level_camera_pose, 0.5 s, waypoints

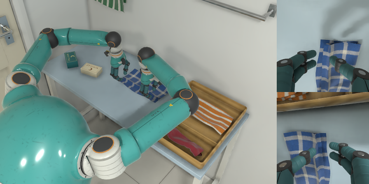R 67 907 981, 12 98 13, -65 18 -74, 26, tips 0 -22 145, 12 21 147, -12 21 147. L -76 908 1105, 13 98 14, 64 -19 74, 27, tips 0 22 146, 12 -22 146, -12 -21 146. Base. Camera 966, 1 68 73, 100 -1 0
R517727495512598513435518426026t500500500i500500500m500500500 L481727526513598514564481574027t500500500i500500500m500500500 B500500500

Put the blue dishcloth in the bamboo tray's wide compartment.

R521725500502600503434503425027t500498500i500501500 L485725531503600503565496576027i500501500
